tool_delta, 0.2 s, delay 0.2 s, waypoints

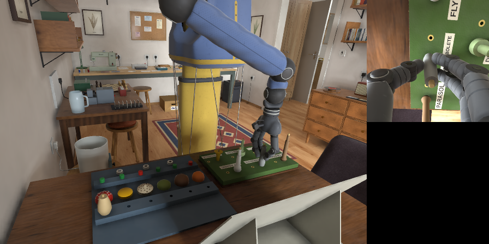R 354 458 824, 0 100 1, -38 -1 93, 13, tips 0 -17 177, 15 16 178, -15 21 178. Base. Camera 1293, 1 36 93, 100 -3 0

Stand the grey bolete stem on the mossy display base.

R501500500502500500509t500495500i500505499m500505500 B500500500
